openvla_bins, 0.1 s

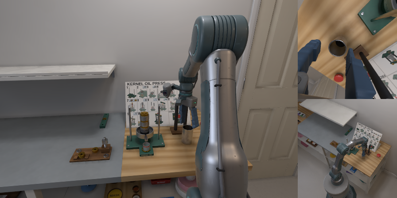R 185 119 830, 0 94 35, -58 -28 76, 70. Base. Camera 515, -1 -94 -35

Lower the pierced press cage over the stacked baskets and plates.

128 128 128 128 128 128 197 128 128 128
